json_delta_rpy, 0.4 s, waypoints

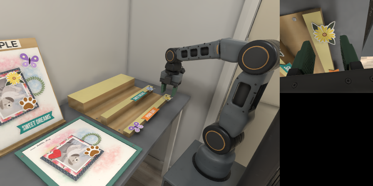R 366 -74 61, 1 0 -100, -99 -16 -1, 46. Base. Camera 6 596 416, 57 -69 -45, -74 -66 8

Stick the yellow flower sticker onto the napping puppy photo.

{"arm": {"position": {"x": 1.2, "y": -4.4, "z": -7.8}, "rotation": {"roll": -0.4, "pitch": 0.0, "yaw": 0.0}}}
